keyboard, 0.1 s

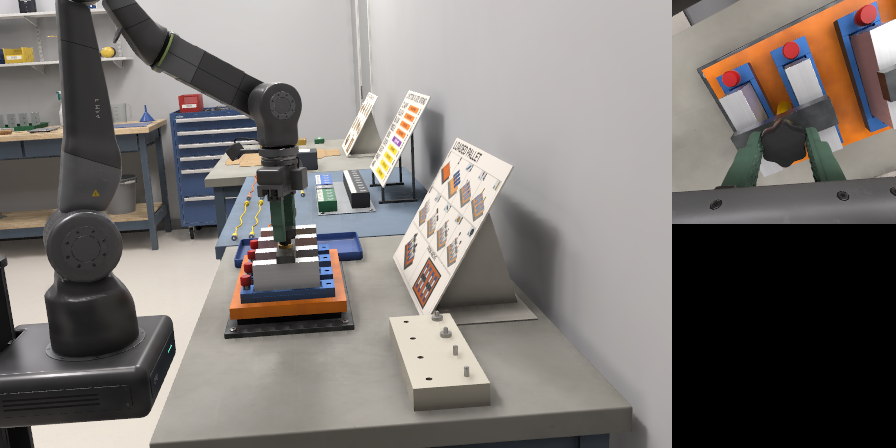R -109 300 1245, 0 100 0, 28 0 96, 41. Base. Camera 454, -1 23 97, 100 6 0

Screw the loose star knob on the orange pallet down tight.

> e1 x11
